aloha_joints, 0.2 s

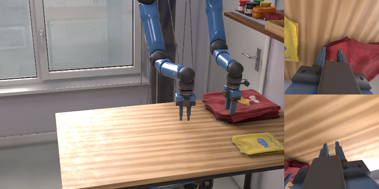R joints 2 25 76 0 -101 22, 585 -235 94, 0 1 -100, -41 -91 -1, 25. L joints -19 33 62 0 -97 -78, 586 36 89, -4 1 -100, -99 13 4, 38. Torso joints 765. Base. Camera 2070 -1130 944, -84 38 -39, 41 91 1
[-0.340, 0.569, 1.083, 0.005, -1.694, -1.365, 0.41, 0.041, 0.435, 1.322, 0.008, -1.756, 0.381, 0.27, 0.765, 0.000, 0.000, 0.000]

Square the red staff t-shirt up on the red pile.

[-0.337, 0.581, 1.026, 0.008, -1.656, -1.368, 0.41, 0.041, 0.434, 1.323, 0.008, -1.757, 0.381, 0.27, 0.765, 0.000, 0.000, 0.000]
